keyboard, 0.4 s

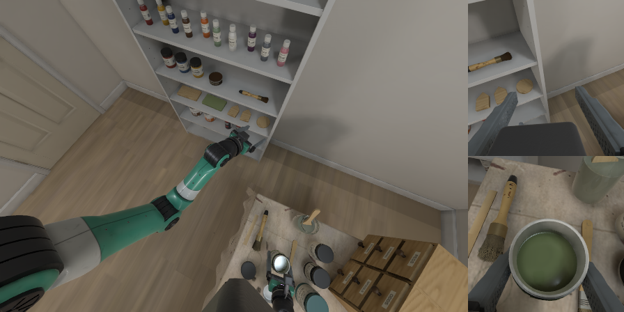R 190 783 -164, 19 80 57, 95 0 -31, 71. L 89 580 324, 58 54 61, 72 0 -69, 80. Base. Camera 851, 0 93 36, 100 0 0

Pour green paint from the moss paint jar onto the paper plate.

R> a1 r77 s5 x7
